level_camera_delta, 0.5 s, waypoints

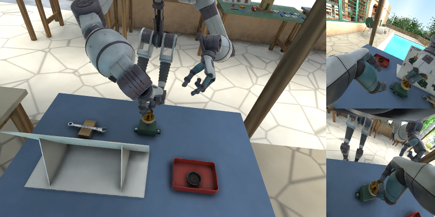R 2 578 578, 0 100 0, 59 0 81, 0, tips 24 44 133, 27 72 135, 9 55 87. L 176 519 682, -65 64 -40, -52 1 86, 26, tips 22 -26 153, 22 -90 155, 9 -54 92. Camera 716, 7 69 72, 99 -10 0

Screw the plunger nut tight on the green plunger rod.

R499500498499600500500t501506498i501494496m500500492 L499500500500500500501t500500500i500500500m500500499
